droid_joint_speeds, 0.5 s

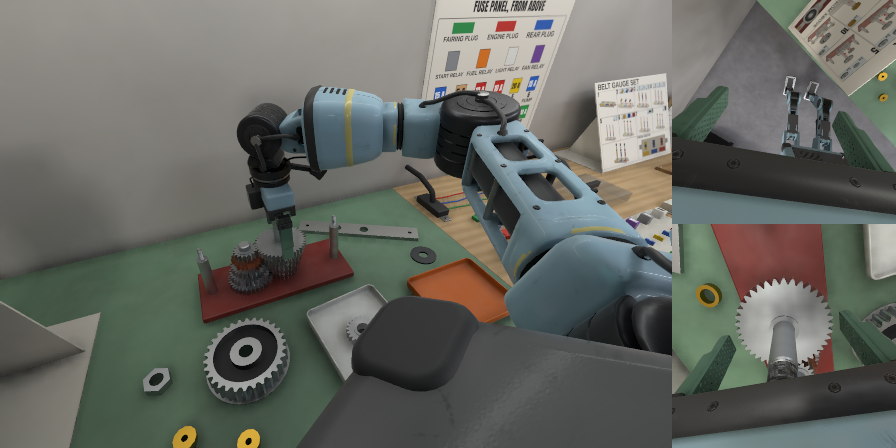R joints 128 59 -106 89 -83 86 -30, 535 -400 116, 1 -1 -100, -86 51 -1, 110. L joints 5 144 44 95 141 -94 37, 425 261 398, 0 0 -100, 0 -100 0, 110. Torso joints 428. Base. Head -54 36. Camera 155 -71 493, 48 -65 -58, -81 -59 0

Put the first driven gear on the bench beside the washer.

[-0.03, 0.00, -0.01, 0.00, -0.01, -0.03, -0.02, 0.37, -0.01, 0.00, 0.00, 0.00, 0.00, 0.01, 0.00, 0.00, 0.002, 0.000, 0.000, 0.000, 0.00, 0.00]
